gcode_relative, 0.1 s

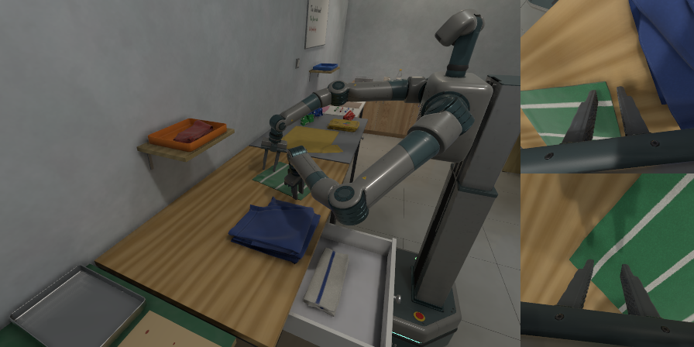R 766 77 818, 17 2 -98, -91 -38 -17, 45. L 555 214 791, 5 -36 -93, 34 88 -32, 33. Base. Camera 252 1247 1479, 38 -79 -48, -90 -43 -1

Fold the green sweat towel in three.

T1 G91 G1 X-7.3 Y-7.3 Z6.1 A-0.5 B0.6 C3.6 S45.4
T2 G91 G1 X0.5 Y0.4 Z6.5 A0.7 B-0.3 C-2.1 S33.0
